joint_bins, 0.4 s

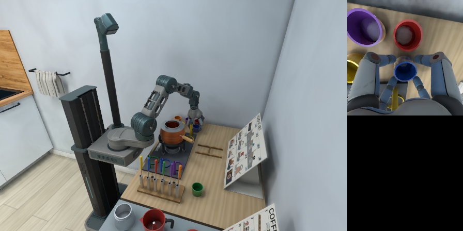R joints -6 -59 38 89 11 48 96, 459 411 888, 14 1 -99, 76 -64 10, 68, tips 0 -44 158, 43 0 157, 0 43 157, -44 0 157. Torso joints 593. Base. Camera 656 -794 1671, -26 83 -49, 95 30 0

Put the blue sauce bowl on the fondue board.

128 128 128 128 128 128 128 81 128 134 128 123 128 128 128 123 128 132 128 128 128 128 128 128
